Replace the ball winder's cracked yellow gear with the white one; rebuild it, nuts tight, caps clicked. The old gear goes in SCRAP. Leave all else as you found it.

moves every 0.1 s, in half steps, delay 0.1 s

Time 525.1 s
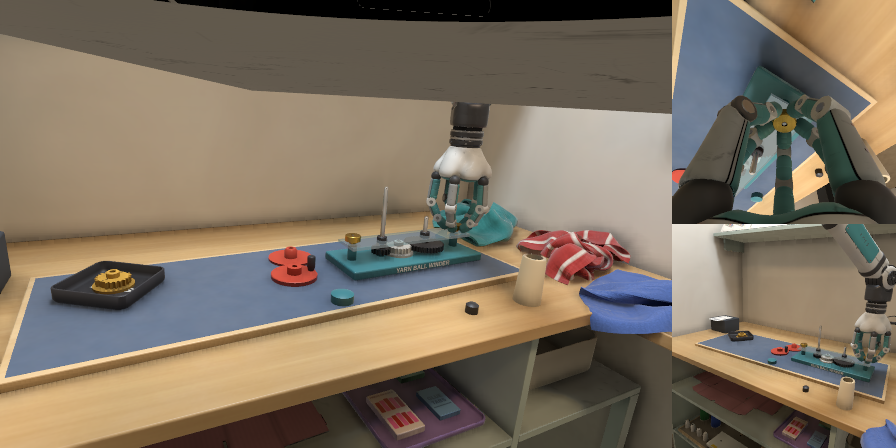C516 R561551449500600500511500401020t500483647i518495646m511515646r489515647l483494646e552436362

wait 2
R500494496502498500500t500507496i491501495m493493495r506492495l509503495
R500494496500496500500t500502499i498500499m498498499r501498499l502501499
R500496498500496500500t500499500i501500500m500501500r500501500l499500500
R502496498500488500500m500501500r500501500
R502496498500454500500t500499500m500501500r500501500
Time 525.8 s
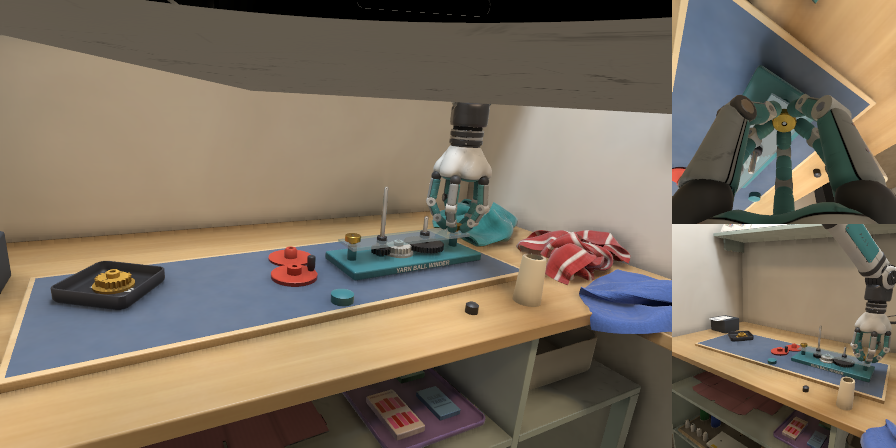C516 R561551449500600500513500401023t500481647i519494647m512516647r489516647l481494647e552436362

R502498498500416500500i501499499m501500499l499500499
R500498496500398500500t500497499i503498499m502503499r498503499l497499499
R500498496500394500500t500495500i505498500m503504500r497504499l495498500
R500498498500394500500t500495499i504499500l496499500
R502500498500394500500t500497500m501501500r499502500
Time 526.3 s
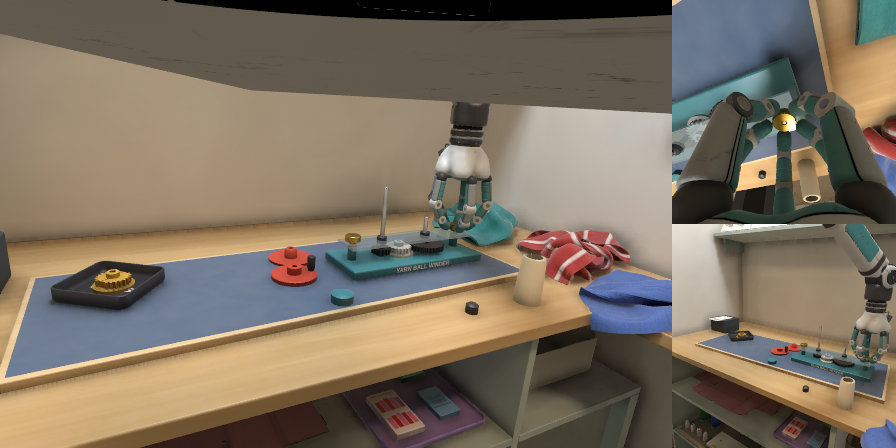C516 R561550449500600500575500434030t500478647i522493646m514519646r487519646l478493646e552435362

R502498498500394500500
R502498496500394500500
R500498496500394500500
R500498498500394500500
R500498498500394500500
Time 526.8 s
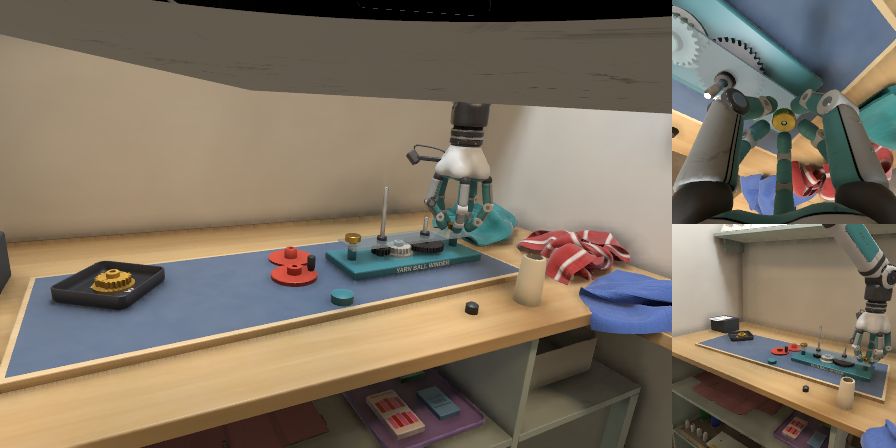C516 R561551449500600500597500526034t500475647i524493646m515520646r485521646l476492646e552435362

R502498498500394500500
R502498498500394500500
R502496498500394500500
R500498498500394500500
R500498498500394500500
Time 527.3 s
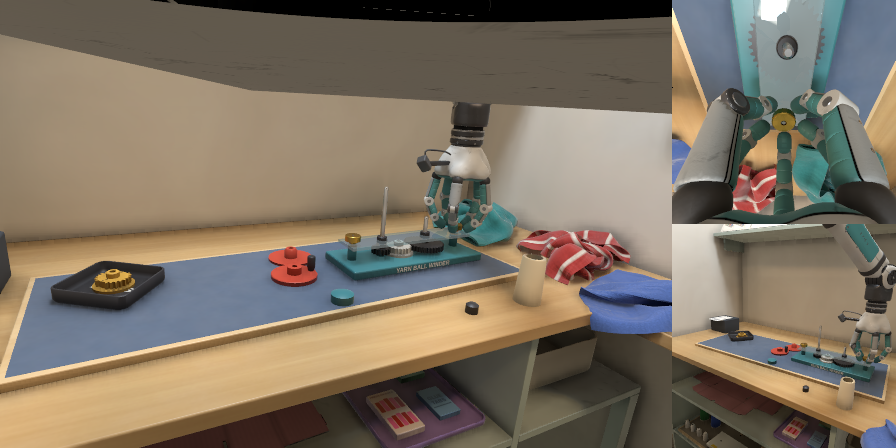C516 R561551449500600500532500595034t500475647i524493646m515520646r485521646l476492646e552435362

R500498498500394500500
R502498498500394500500
R502498496500392500500
R500498496500392500500
R500496498500394500500
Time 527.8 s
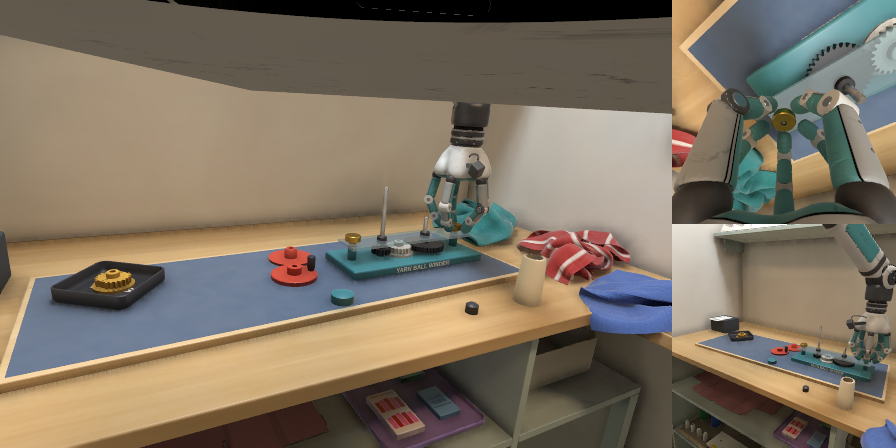C516 R561551449500600500439500579034t500475647i524493646m515520646r485521646l476492646e552436362

R500498498500394500500
R502498498502394500500
R502498498502394500500
R502496498500394500500
R500498498500394498500
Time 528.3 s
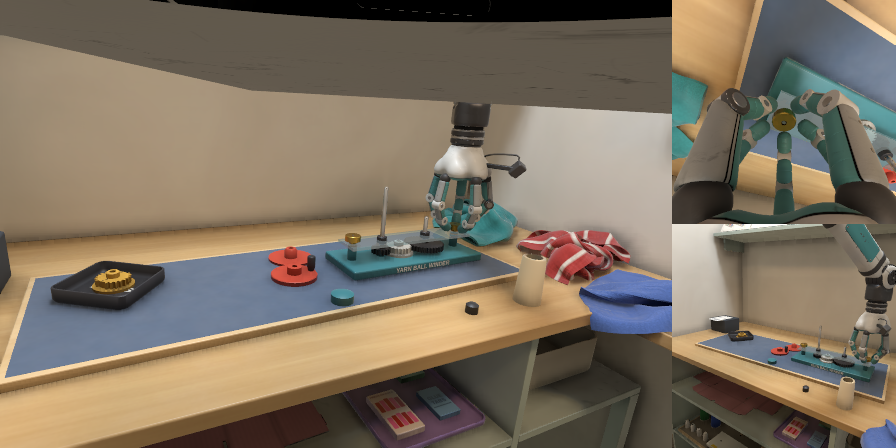C516 R561550449500600500400500493034t500475647i524493646m515520646r485521646l476492646e552435362

R500498498500396500500
R500498498500426500500
R502498498502466500500
hold
hold
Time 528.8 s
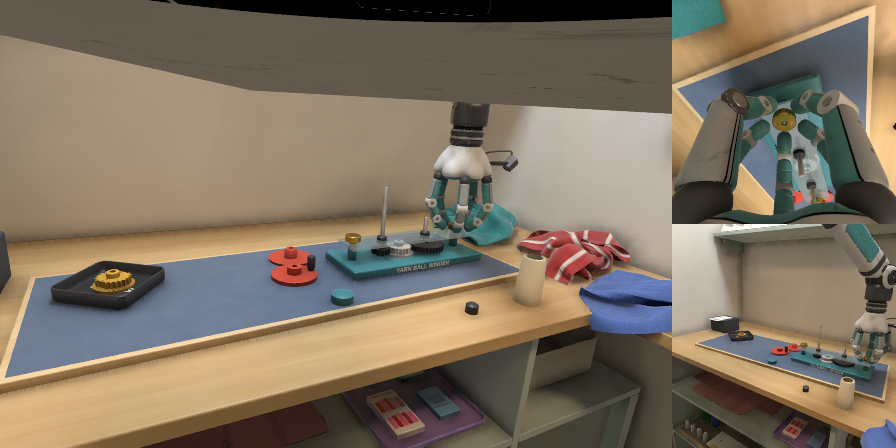C516 R561551449500600500431500428034t500475647i524493646m515520646r485521646l476492646e552436362

hold
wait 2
R502500496
hold
R500498498
hold
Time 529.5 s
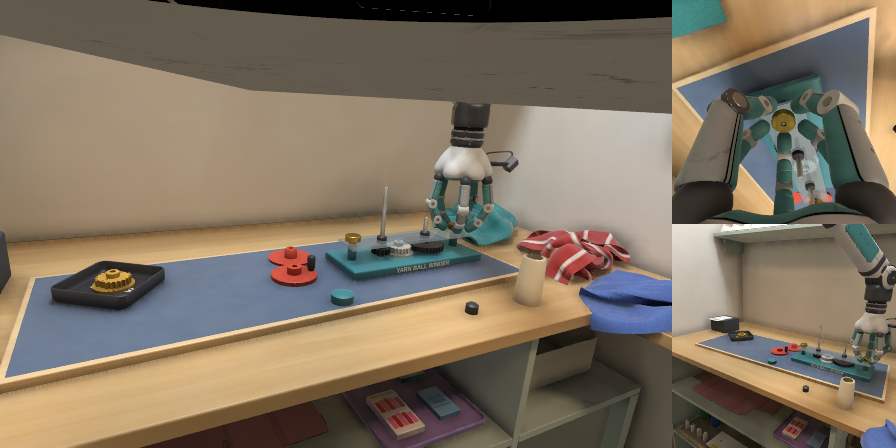C516 R561551449500600500431500428034t500475647i524493646m515520646r485521646l476492646e552435362

R500498498
Rt500503500i499500500m499499500r501498500l502500500
R502498498500502500500t500506500i495501500m497496500r503495500l505501500
R502498498500518500500t500509500i492502500m495494500r505493500l508502500
R500500498500556500500t500505500i490503500m494492500r506491500l510503500
R500500496500590500500t500501500i496501500m500501500r503496500l504502500
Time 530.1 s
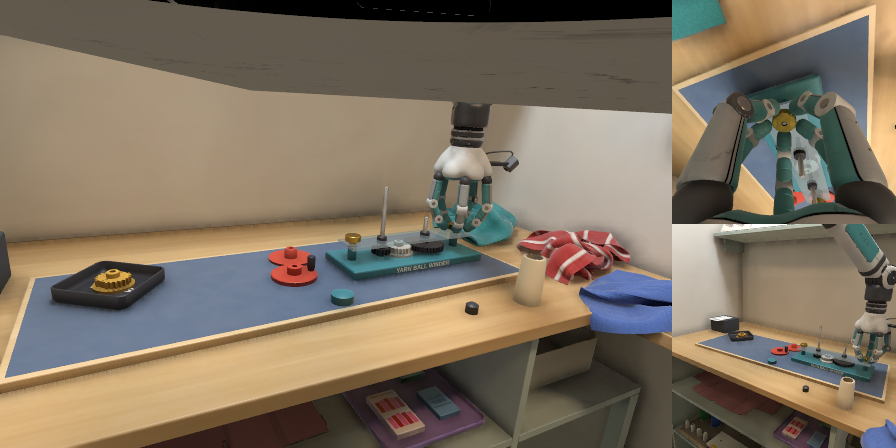C516 R561551449500600500427500432025t500480647i520493646m512517646r488517647l480493647e552435362

R500500496500604500500t500503498i499501499m498498498r501497498l501501499
R500500496500606502500t500512494i488505492m492488492r508488491l512504492
R500500496500606502500t500520489i477509484m486480485r514479483l523507484
R500498498500606500500t500523486i473510480m484476481r517475479l528509480
R500496498500606500500i474510481r515475480l527508481
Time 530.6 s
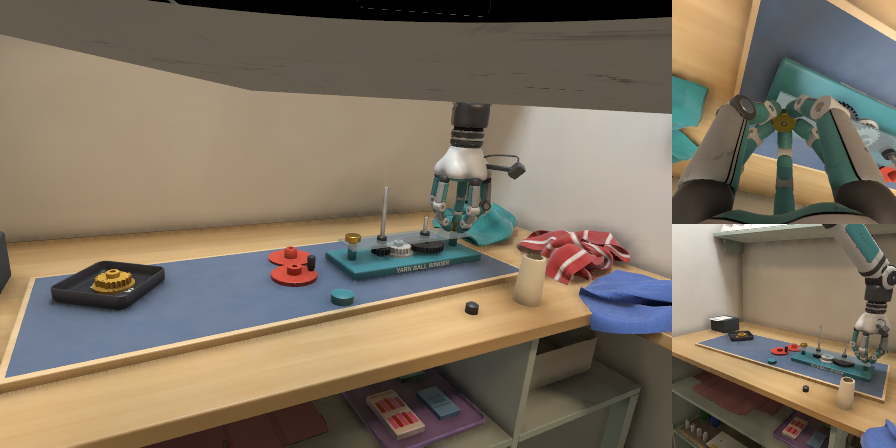C516 R561551449500600500401500516020t500482647i517494646m510515646r491515646l483495646e552435362

R500496498500606500500m485477482
R500496498500608502500
R500496498500608502500
R500496498500606500500
R500496498500606500500
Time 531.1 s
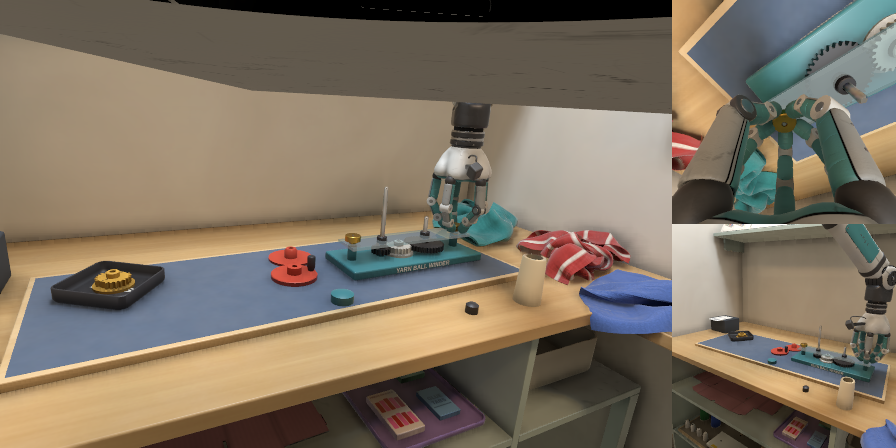C516 R561551449500600500459500591020t500482647i516494646m510515646r491515646l484495646e552436362

R500496498500606500500
R500496498500608500500i474511482r514474481l526507482
R500496498500608500500
R500496498502606500500
R500496498502606500500m487476482r514474480
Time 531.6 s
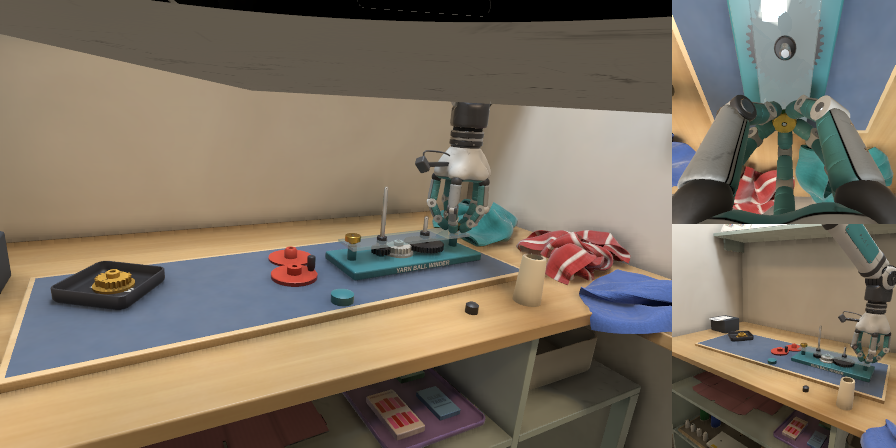C516 R561551449500600499553500585020t500482647i517494646m510515646r491515646l484494646e552436362

R500496498500606500500
R500496498500606500500
R500496498502608500500i473508481m488475482l525510482
R500496498502608500500
R502496498500606500500
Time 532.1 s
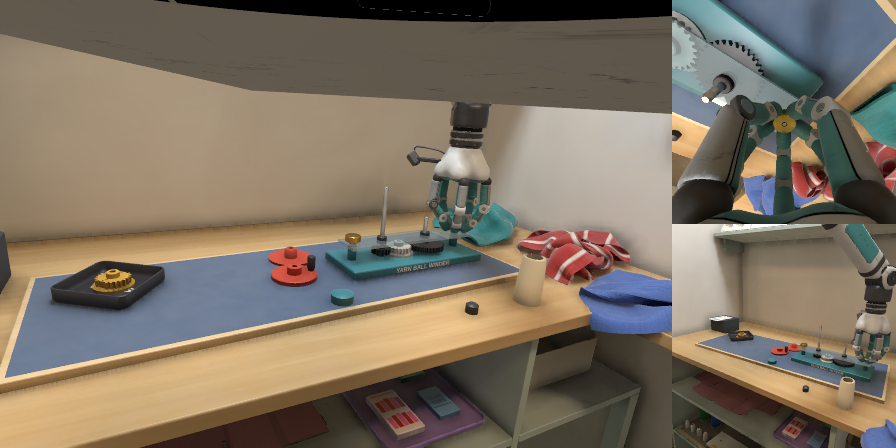C516 R561551449500600500600500503020t500482646i517495646m509516646r489514646l484493646e552436362

R502496498500606500500
R502496498500608500500
R502496498500608500500
R502496498500606500500
R500496498502602500500i477516482m484480484r509471481l528502482
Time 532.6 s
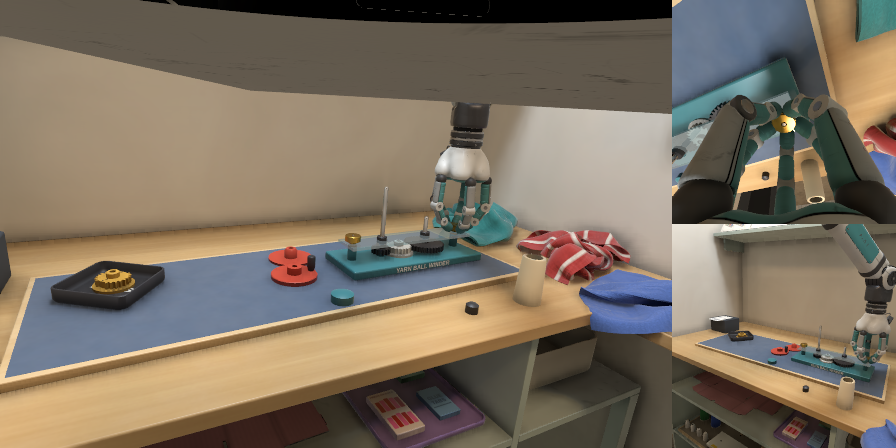C516 R561551449500600500558500418019t500483646i514490645m513512645r494517646l483498646e552436362

R500496498502568500500i478519482m482482484r506470481l529498482
R500496498500528500500i479520482m480483484r504468481l529495482
Ri479521481m479484484r503468480l529494482
Ri480523481r503467480l529493482
Rt500517490i481518485m485485488r504472484l525497485
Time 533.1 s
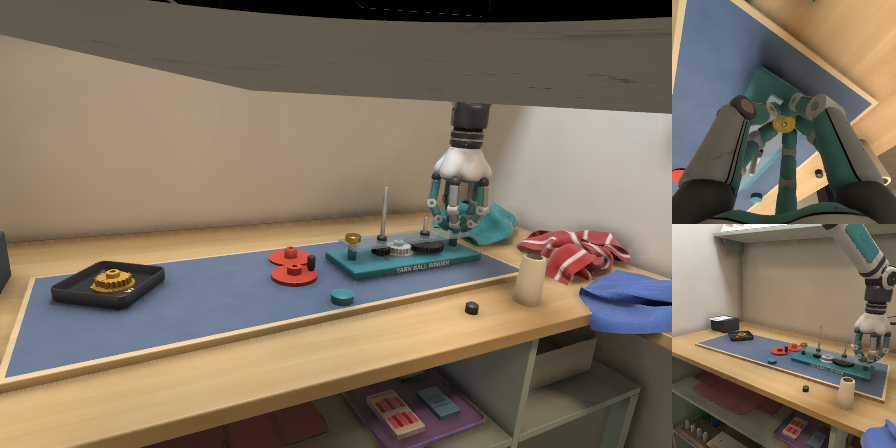C516 R561551449500600500512500401019t500483646i514489645m514510645r495517646l483499645e552436362

R502494498500496500500t500507496i492506495m494494496r503490495l510499495
R500494498500494500500t500499500i500499500m501499500r501500500l500501500
R500494498500496500500m501500500r500501500
Ri500500499l500500499
Rt500500499i500500499m501500499r500500499l500500499
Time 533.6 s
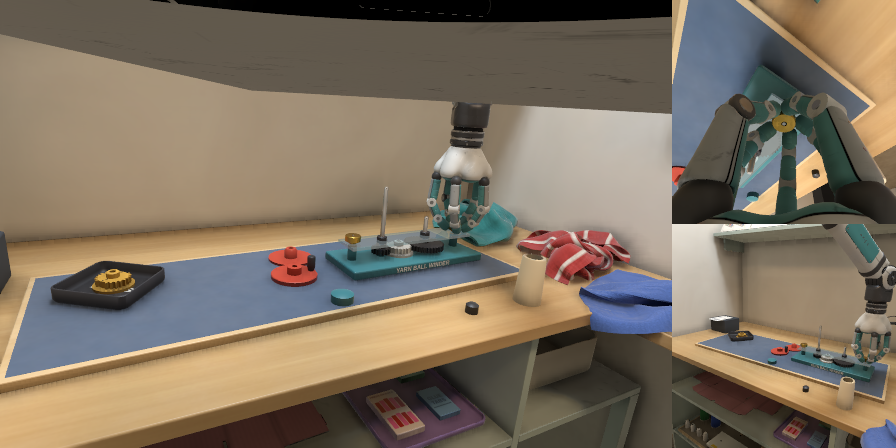C516 R561551449500600500515500401023t500481647i515488646m515512646r495519647l481499646e552436362

Rt500498499i502500499m501501499r499501499l498499499
Rt500493500i507500500m503506499r494504499l494496500
Rt500491500i512501501m503511500r490507500l492494501
Ri510502501m501509501r490504500l494494501
Rt500497500i506502501r494501501
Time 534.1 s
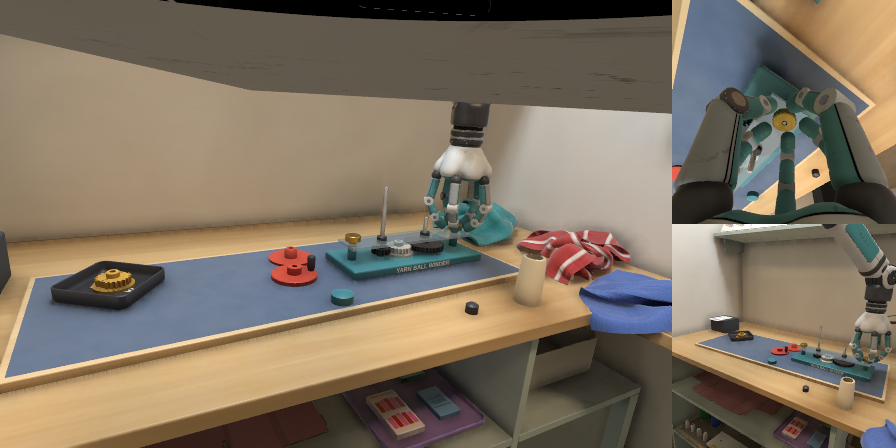C516 R561551449500600500515500401038t500473646i524488646m518520645r488524646l475495646e552436362

R502496498t500498501i503502501m500503501r497500501l498497501
R502482498t500495501i505500501m502505501r496503501l495497501
R500464496500496500500t500492500i508498500m504507500r495506500l492497500
R498440494500478500500t500490500i510497500m506509500r493508500l490496500
R492428493500458500500t500491500i510497500m506508500r494508500l490497500
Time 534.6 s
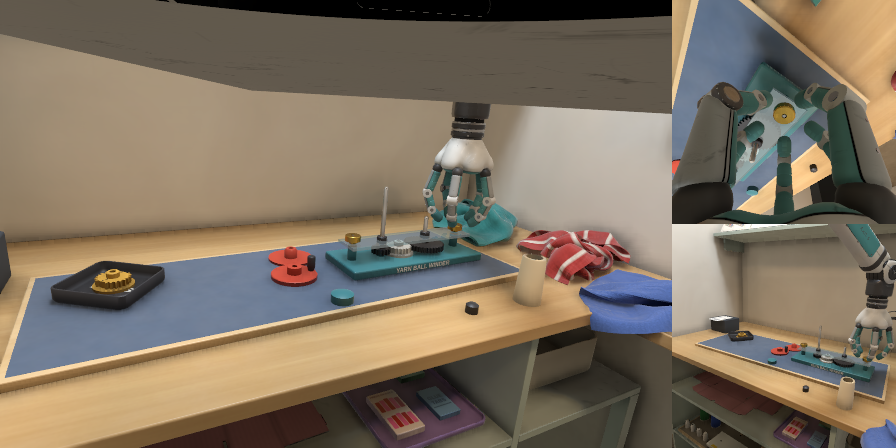C516 R561546449500600500518500402053t500465647i532489646m520527646r480528647l468490647e552433361

R477436485500446500500t500494500m504506500r496505500
R456452475500438500500
R436452466500422500500
R423444459500408500500
R415446453500402500500
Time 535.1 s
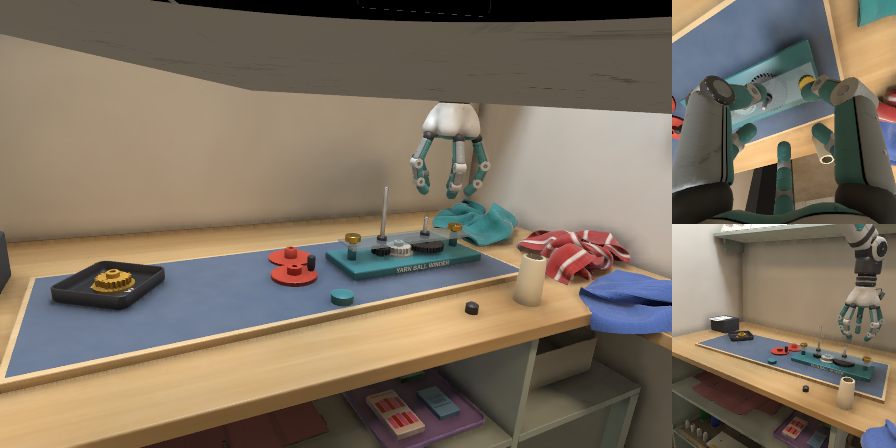C516 R550531444500600500570500429069t500458647i541487647m525534646r475534647l459487647e547417357

R413454451500400500500
R409466450498400500500
R407478450498400500500
R405492448498400500500
R405502448500400500500
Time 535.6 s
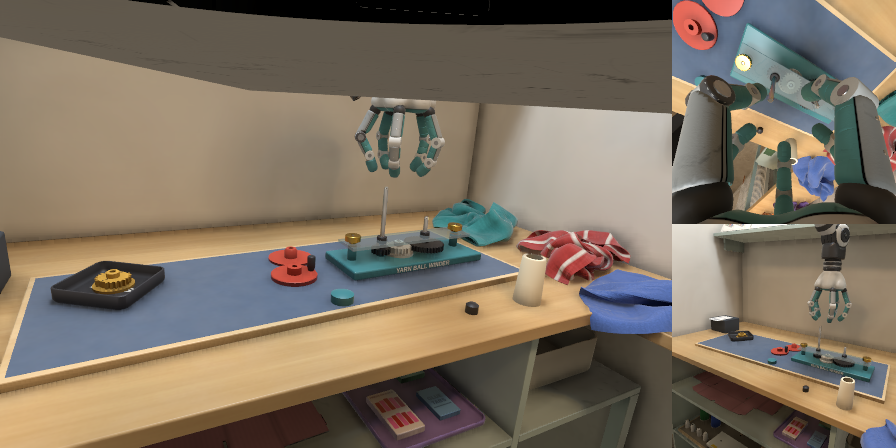C516 R525521431501600500599499514069t500457647i541487647m525535646r475534647l459487647e536401348

R407518450500400502500
R411532452498400502500
R417548453498398500500
R421558455500400500500
R425562459500402502500
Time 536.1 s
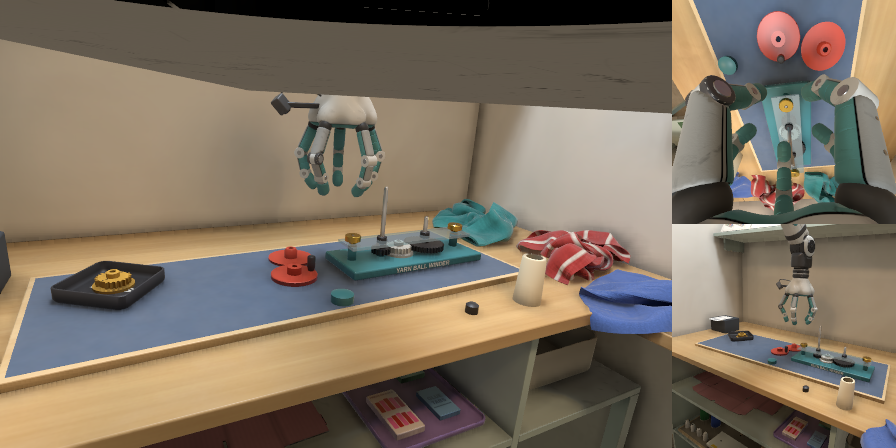C516 R500530418501600500547500588069t500457647i541487647m525535646r475534647l459487647e523399345

R433560462500408502500
R450546471500430500500
R469528480500454500500
R485510489500478502500
R498502494
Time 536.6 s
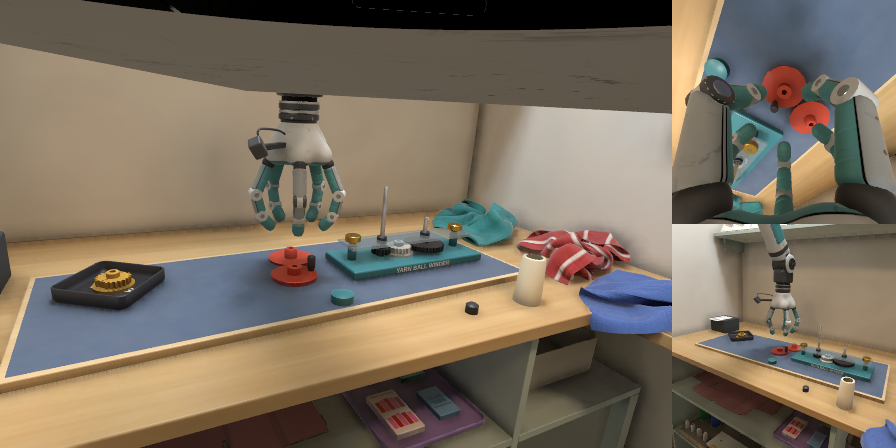C516 R486543411500600500485500599069t500457647i541487647m525535646r475534647l459487647e514406346

hold
R504498500500500500500
R504500500t500502500i498501500m499499500r501498500l503501500
R504514498t500506500i495502500m497496500r503496500l506502500
R502532498t500509500i492503500m495493500r505493500l509503500
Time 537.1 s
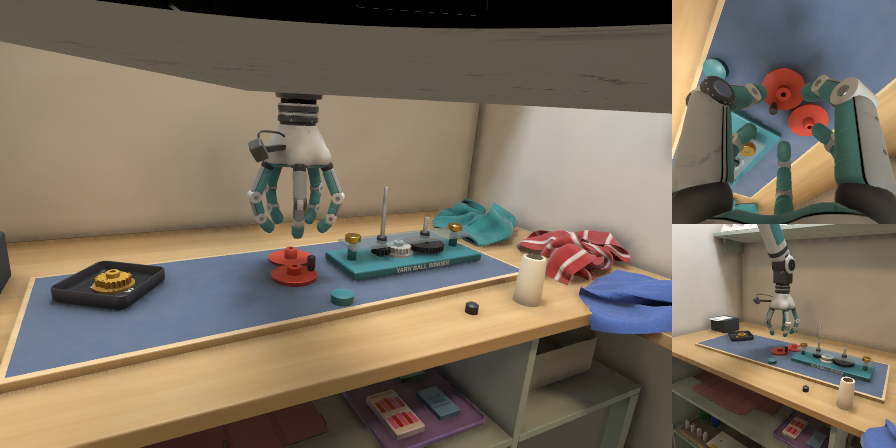C516 R486543411500600500484500599067t500459647i540487647m525534646r476534647l461488647e513406346

R502560498t500510500i490503500m494492500r506492500l510503500
R504578500t500510500i489503500m493491500r507491500l511503500
R504570498t500511500i489504500m493491500r507490500l511503500
R502546498t500511500i489504500m493490500r507490500l511504500
R502520498t500511500i489504500m493490500r507490500l511504500
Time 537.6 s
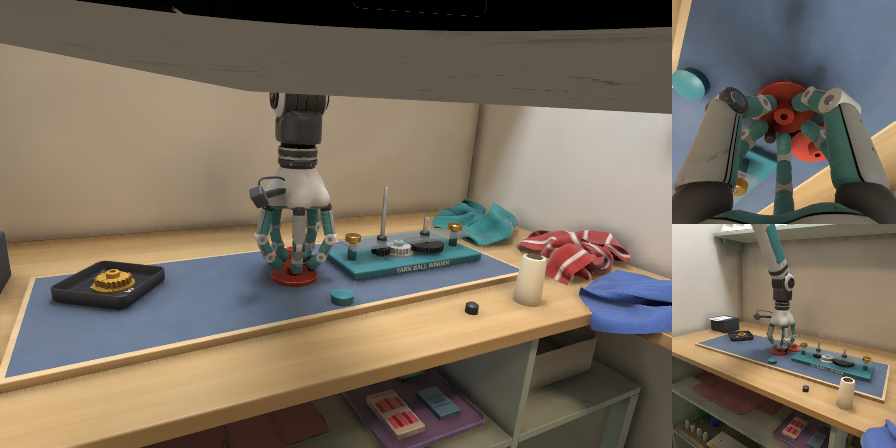C516 R486560411500600500484500599036t500475647i525492647m516522647r485521647l475492647e511417351

Rt500511500i488504500m493490500r507490500l511504500
Rt500506500m493491500r504495500l506502500
Rt500502499i497501499m499498499r501498499l503501499
R502500498t500506496i492502495m496494495r505493495l509502495
R504488498t500511494i487504492m493490492r509489492l515504491
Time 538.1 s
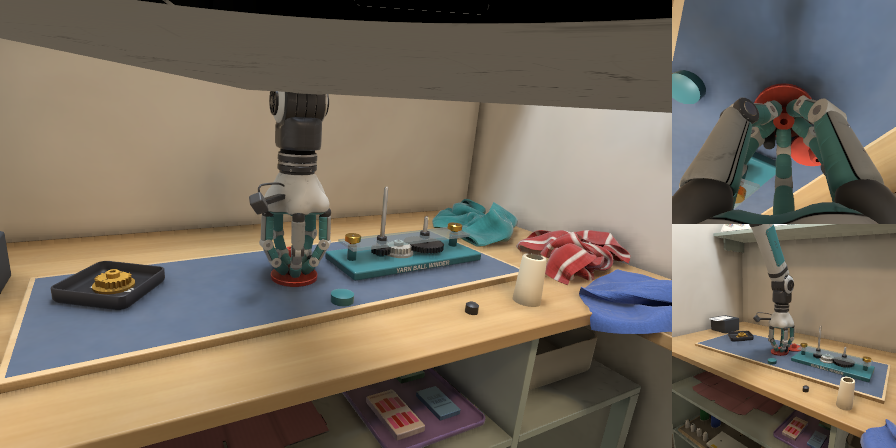C516 R486561411500600500484500599019t500482648i518494648m510514648r489514648l483495648e511419351

R504466500t500513492i483505489m490487490r511486489l518505489
R512432505t500513493i483505490r510486490
R527410508l517504490
R545406519t500512494r510487491
R562414528
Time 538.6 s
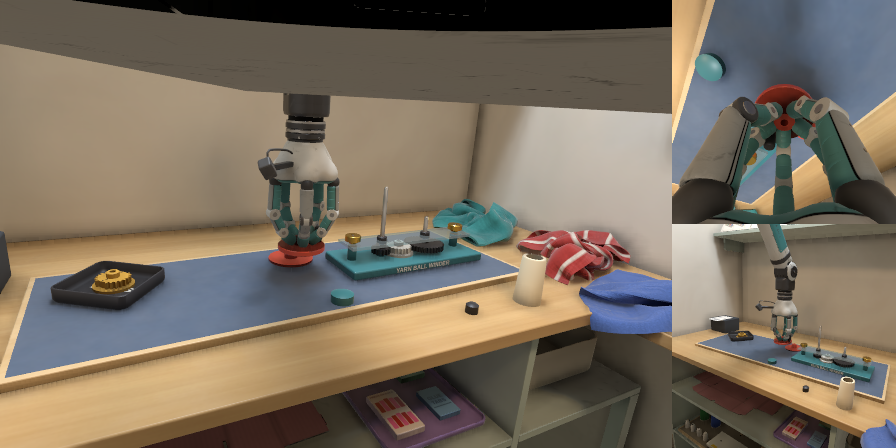C516 R490546412500600500484500599017t500484647i517495647m510514647r490513647l484496647e514410348

R570418534
R570418534
R570420534
R575424537
R583440541
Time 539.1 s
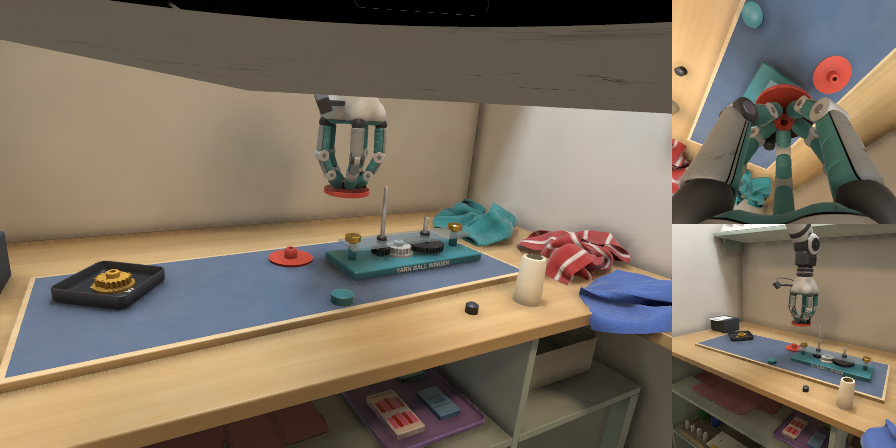C516 R508525422500600500484500599017t500484647i517495647m510514646r490513647l484496647e526398345

R591460544
R595482548
R597502548
R591530544
R583550541i483504490r511488491l517503490
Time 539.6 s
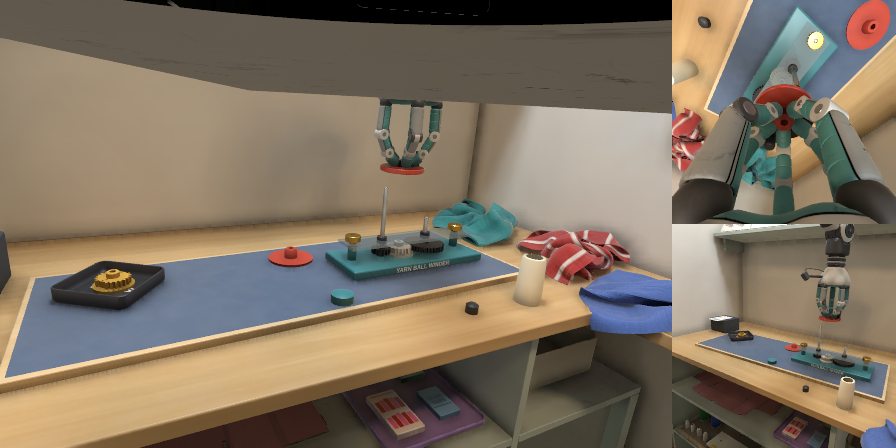C516 R532519435500600500484500599017t500484647i517495647m510514646r490513647l484496647e537400348

R564572530
R545580519
R523568509
R508546501
R500522498
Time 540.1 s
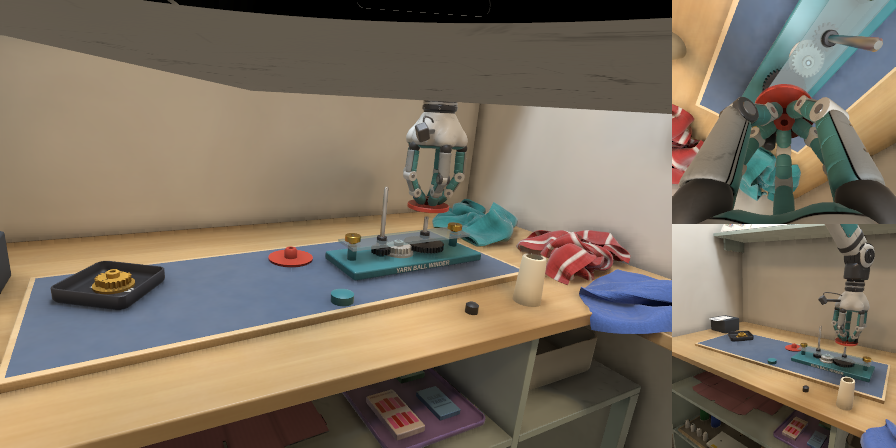C516 R545537441500600500484500599017t500484647i517495647m510514646r490513647l485496647e544416357

hold
hold
hold
R502502496
R502506496i483503490l517502490
R502512496
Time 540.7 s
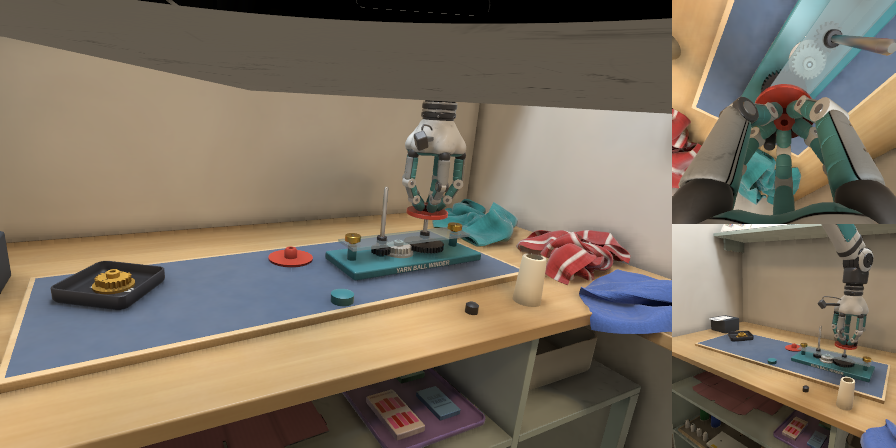C516 R545540441500600500484500599017t500484647i517495647m510514646r490513647l485496647e544418357

R502514498
hold
hold
hold
hold
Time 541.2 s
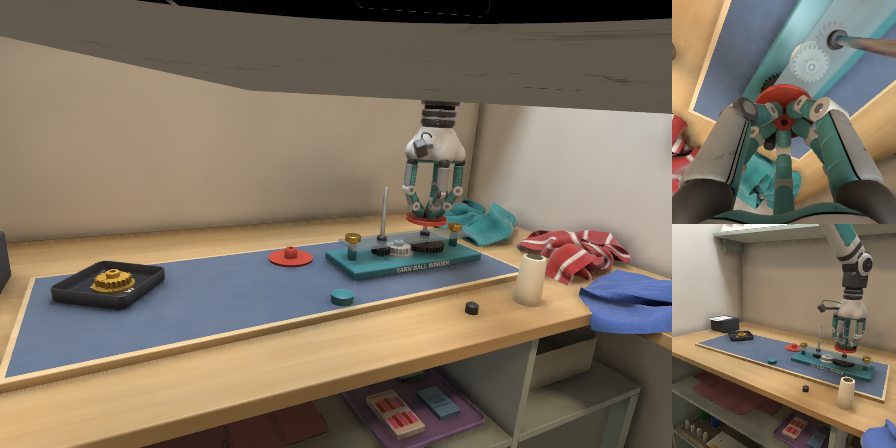C516 R545542441500600500484500599017t500483647i517495647m510513646r490513647l485495647e544419358

R500506498
R500512498
R502520498
R502522498
R502518498
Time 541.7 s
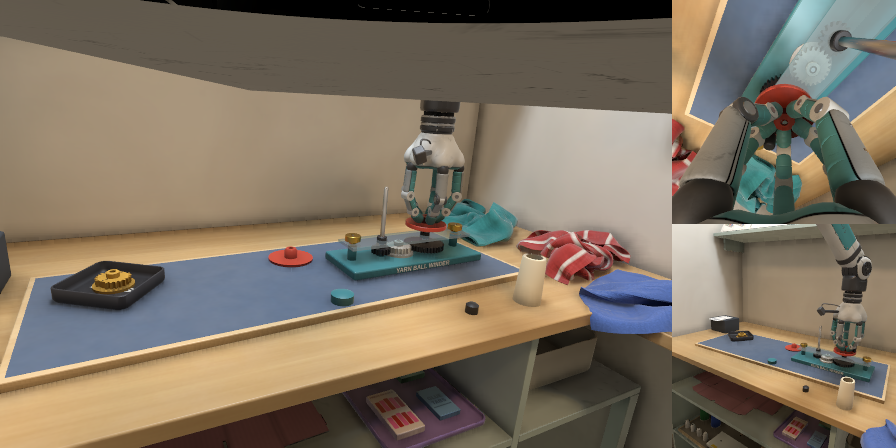C516 R545546441500600500484500599017t500483647i517495647m510513646r490513647l485495647e544421359

R502512498
hold
hold
R502504498500498500500t500506497i491502496m495494496r506494496l509501496
R502504498500496500500t500499500i499500500m500499500r500499500l501500500
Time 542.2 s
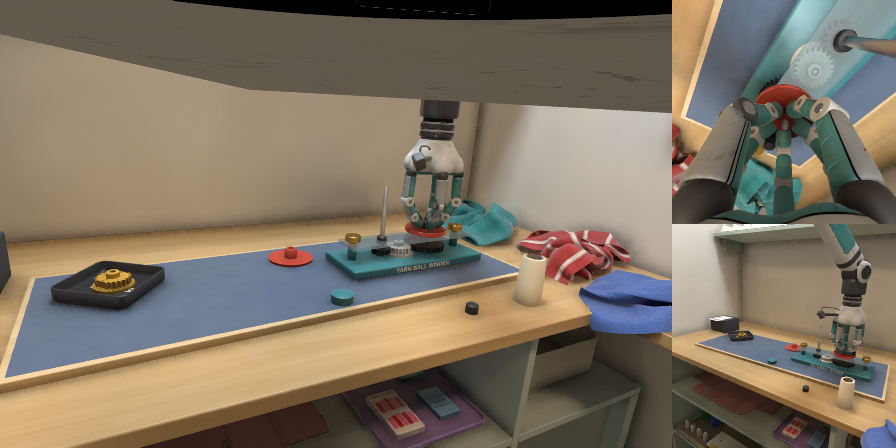C516 R545548441500600500484500599017t500483647i517494647m510513646r490513647l485495647e544423359

Ri501500500m500501500r500501500l499500500
Rr500501500
Rt500499500i501500500m500501500r500501500l499500500
Ri501499500r499501500l499499500
Rt500494500i505498500m503504500r497505500l495498500
Rt500490499i509497499m506508499r494508499l490496499
Rt500489499i510496499m507509499r494509499l489496499
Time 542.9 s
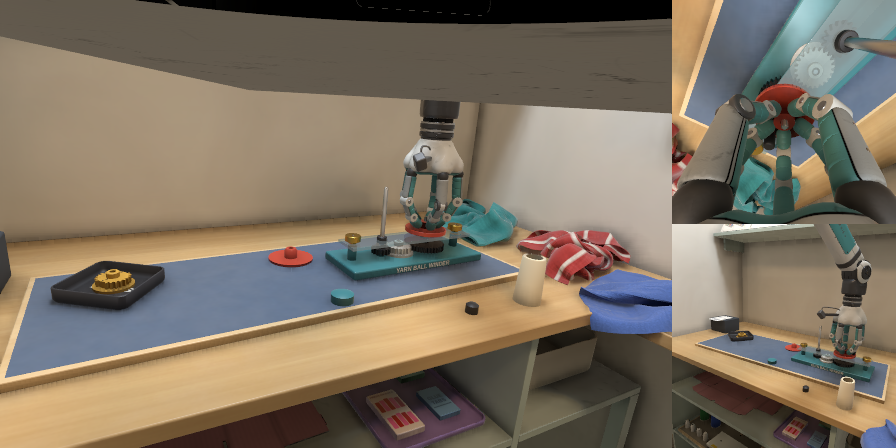C516 R545548441500600500482500598024t500480646i520494646m512516646r488516646l481494646e544424359

Rt500494500i506498500m504506500r496506500l493498500
R500492496t500494501i506498501m504506501r496506501l493498501
R500478496t500492501i508497501m505508501r495508501l492497501
R502454496i508498501
R502432494t500494500i507498500m504506500r496506500l494498500
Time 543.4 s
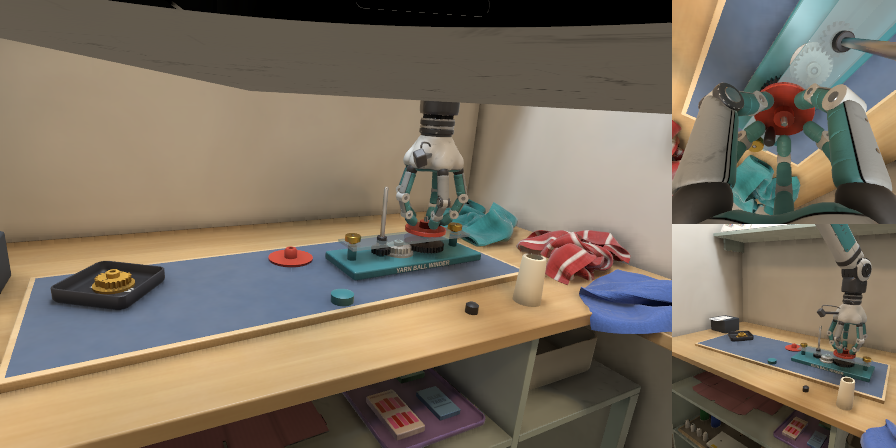C516 R545545441500600500482500598050t500467646i532490646m519527646r481526646l469490646e544422359

R505432486t500493500i507498500m504506500r496506500l493498500
R508454469t500494500m504505500r496505500l494498500
R513484445i503499500m502503500
R515508423
R518524409500502500500
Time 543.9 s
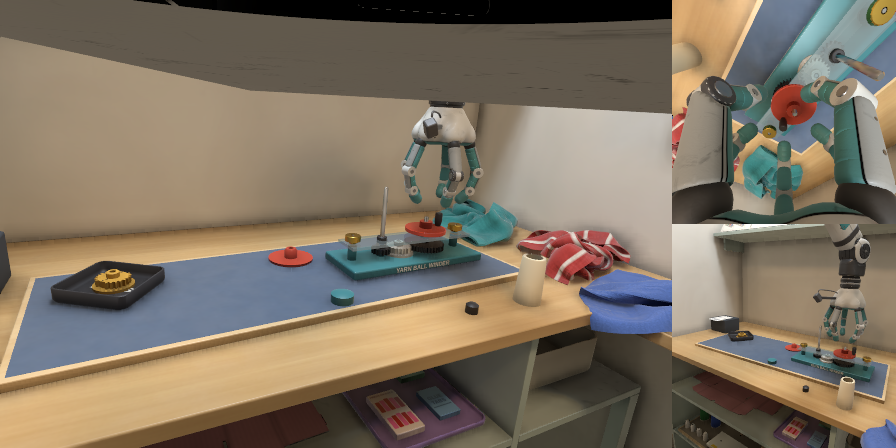C516 R546534432500600500482500598067t500459646i539487647m524534646r476534646l461487646e545409353

R518528403
R518530403
R520530403
R520530405
R518528409498502500500
